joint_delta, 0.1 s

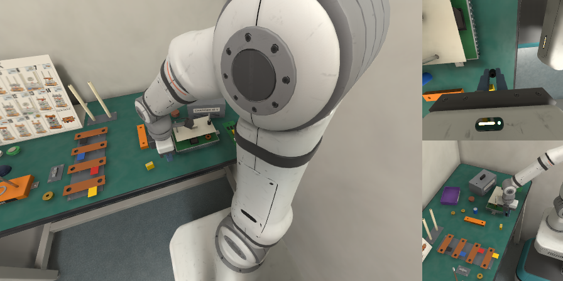R joints -25 2 131 0 47 -65, 375 147 51, 1 0 -100, -100 0 -1, 14. Torso joints 348. Camera -4 124 555, 60 -22 -77, -34 -94 0

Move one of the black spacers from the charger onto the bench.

R499528523501448500486
